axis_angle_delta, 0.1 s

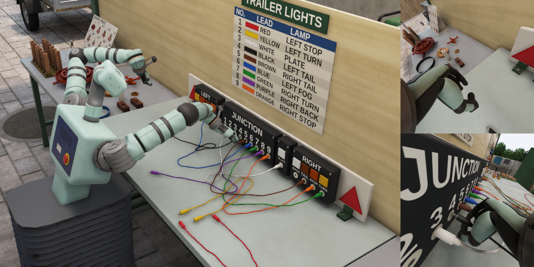R 724 -161 846, 53 -6 -85, 1 -100 8, 3, tips 15 28 90, 15 48 92, 6 38 53. L 540 313 992, 33 -30 -90, -16 -95 26, 12, tips 15 -22 90, 14 -57 91, 5 -37 62. Base. Camera -385 -1573 1918, 47 73 -50, 84 -54 0

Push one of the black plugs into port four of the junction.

right gripper: 0.0; thumb: 0.0 0.6 -0.2; index: 0.1 -0.6 -0.3; middle: 0.0 0.0 0.0
left position: 0.0 0.0 0.0; gripper: 1.2; thumb: 0.0 0.0 0.0; index: 0.0 0.0 0.0; middle: 0.0 0.0 0.1
base: 0.0 0.0 0.0
